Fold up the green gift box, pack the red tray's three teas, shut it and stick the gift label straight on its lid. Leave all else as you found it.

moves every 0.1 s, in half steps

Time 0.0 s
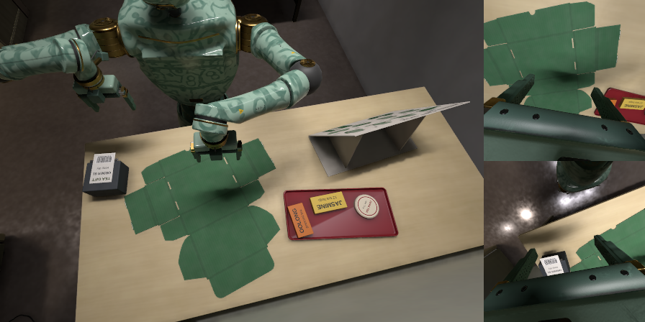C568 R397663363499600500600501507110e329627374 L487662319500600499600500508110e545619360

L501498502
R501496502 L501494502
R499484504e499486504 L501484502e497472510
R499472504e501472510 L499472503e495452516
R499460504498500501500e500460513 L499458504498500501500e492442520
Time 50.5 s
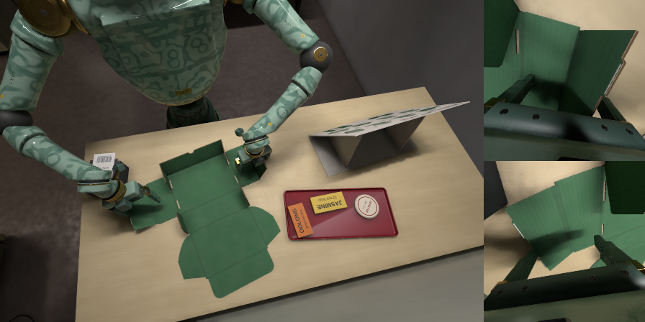C568 R418703290526596488590481539110e344637334 L517712334502600500590498543110e557624382

R538462519528488507500
R543468521523490513500
R548474524517490518491
R553484524506494523500
R555496526494498525500
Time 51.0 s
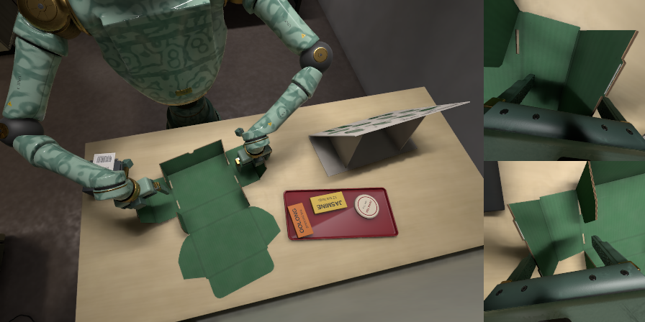C568 R428696295511599505589488543100e358635324 L517712334502600500590498543110e557624382

R562508527493500517500
R562518527
R555530524
R547540520
R530544513
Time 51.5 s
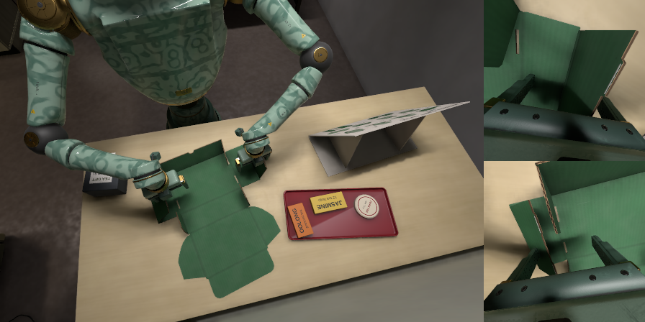C568 R443702302503600502590496544100e373639322 L517712334502600500590498543110e557624382

R515540506
R502528499
R497510497
R487482494
R475458488500500500472
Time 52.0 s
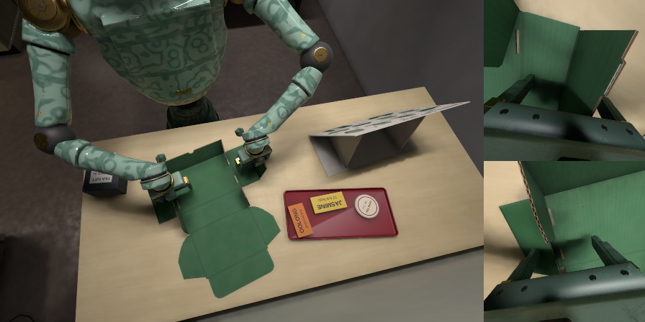C568 R443706302504600502590496544100e374641323 L517712334502600500590498543110e557624382

R449460475499500503500
R431476466499500504500
R449488475
hold
hold
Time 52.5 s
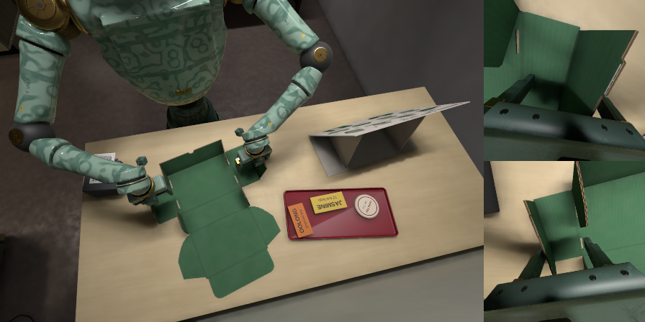C568 R432700297502600501590498544072e365636322 L517712334502600500590498543110e557624382

hold
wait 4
R501502497
hold
hold
hold
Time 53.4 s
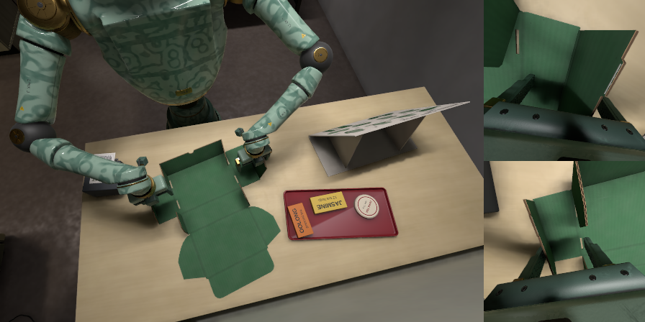C568 R432700297502600501590498544072e365636322 L517712334502600500590498543110e557624382

R480518490498500501482 L501488502502500499470
R461534479499500503464 L502466499501500502460
R452540476499502503500 L499468498499500503460
R453536480 L498486501500500500466
R471522489498500501500
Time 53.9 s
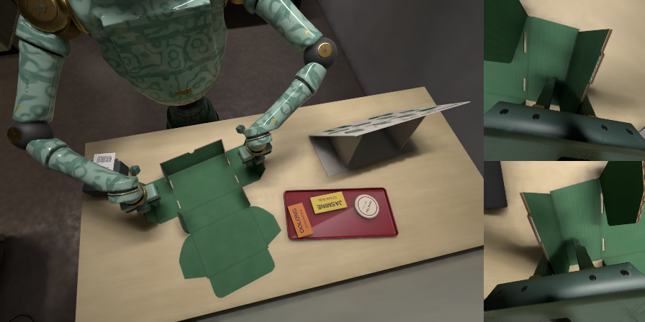C568 R422709292500600500590500543036e361638325 L517707334500600500591500543036e559621383

hold
hold
R500498500500500500464 L501498502500500500464
R500500500
hold
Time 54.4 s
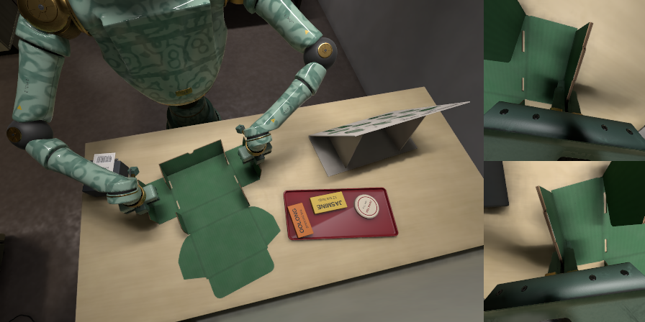C568 R422709291500600500590500543002e360638325 L517707334500600500590500543002e559621383

hold
R500498500
R501492502498500505500 L500492500501500496500
R503482501496500508500 L497484499504500492500
R506472504494500513500 L495472498506500487500
R509464508493500515500 L489464498507500485500
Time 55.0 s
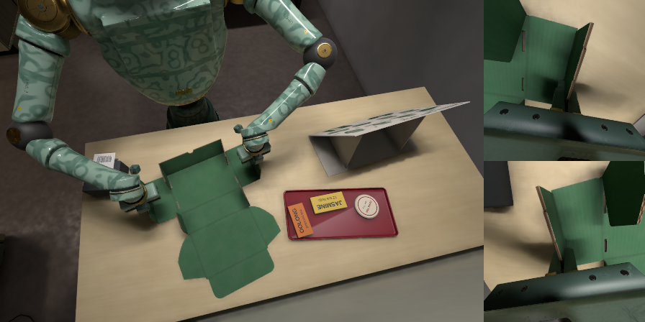C568 R422706292494600497590507543002e362637324 L516704334506600502590493543002e557619380

R518456511491500518500 L481458494509500482500
R528454514492500520500 L473454488509500482500
R536458517492500520500 L466456486509500482500
R539462521491498518500 L461460484509500482500
R539468521493498517500 L459468484509500482500
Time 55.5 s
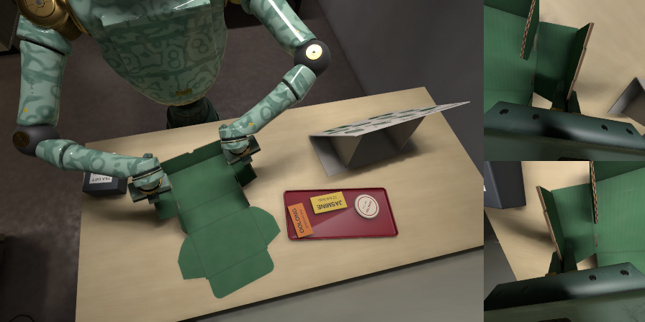C568 R429695295475596488587528541002e373632318 L510693331525596511587473542002e547611367

R537474517493498517500 L461476486509500484500
R528484514496500512500 L471486489507500489500
R520492510498500505514 L480492492502500495514
R511496507 L489496498501500497500
hold
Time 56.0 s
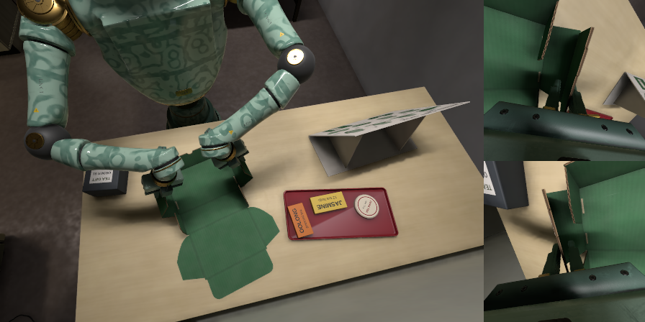C568 R435691297466593484584538540016e383629315 L504689328534593516584463540016e536608359

R501498502500500500500
R496502499499500498516 L503500503499500503516
R481510494506500487500e462520513 L518508511494500513500
R464520487511500477530 L536520517489500523530
R457530481514500472500 L543530519486500528500
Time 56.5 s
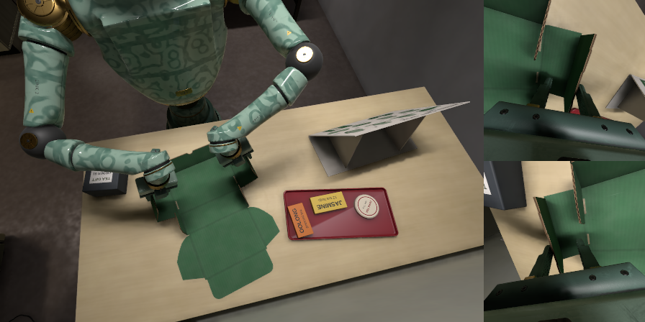C568 R431693296474596488587528541062e375632317 L508691330526596512587472541062e544610365

R463526483512500473500 L537526517488500527500
R475480489508500480500 L523484511493500517500
R496430499502500489500 L509436501496500508500
R521412512502500495500 L501416485494500502500
R540426524503500497500 L502422470491500499492
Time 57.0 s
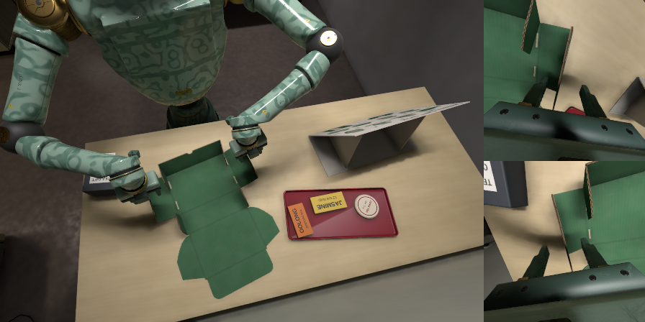C568 R428684294490599495590512543062e364628318 L513683331512599504589487543062e556606374

R562460534503500497500 L504452444489502499500
R579494541503500497511 L503484421487502500475
R587514544502500495500 L503506410485500501500
R584522543502500495524e568528502 L505516410485500501481
R579534545502500495500 L503520410485500501500
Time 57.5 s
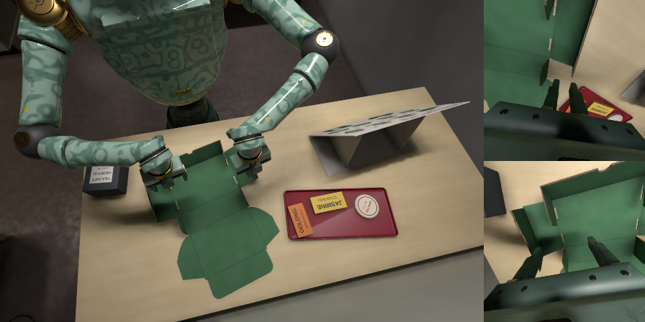C568 R446681304493600497590507543087e380629315 L514678313512599494590491543020e551606369

R572548543502498495514 L501524411485502501484
R554566534501500496500 L499536416485502501500
R535578528500500494508 L498544425485500501500
R518572521502500493500 L495544442485500501500
R506554513502500493500 L493534462485502501500
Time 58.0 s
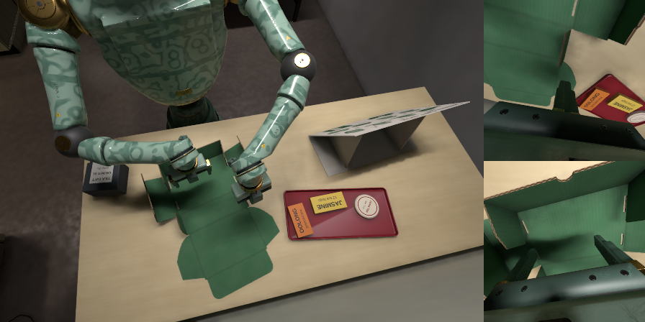C568 R461699314498600499590502543110e390640321 L515688290511598481590498543000e539615362

R502528506 L495518480489502499500
L498508494
hold
hold
R498500501
hold
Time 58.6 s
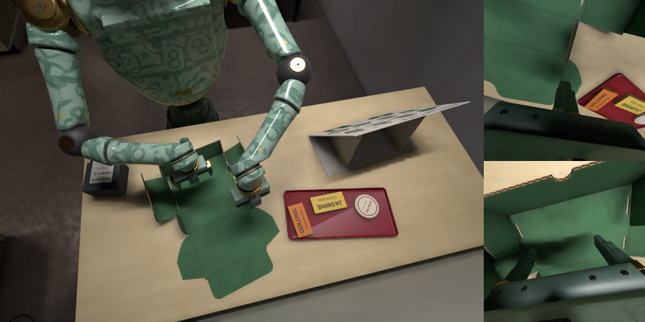C568 R461703315500600500590501543110e390642323 L514691287511597477590500543000e537617362

L499498503
R498498501
L499498503
hold
hold
hold
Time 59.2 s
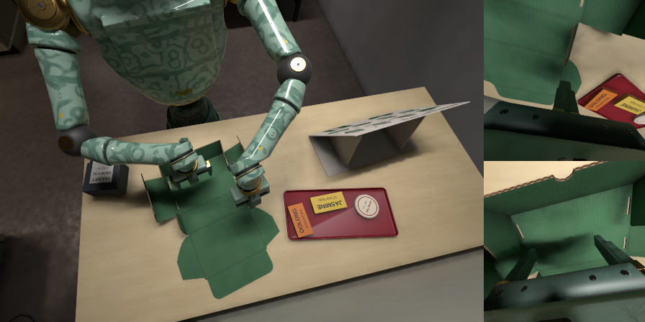C568 R461703315500600500590501543110e389642323 L514691287512597477590500543000e538617362

R497534499 L495536498
R495566498 L492572496
R496566499502500499500 L495576498
R500544500 L496554501498498501500
R501522502 L494516513
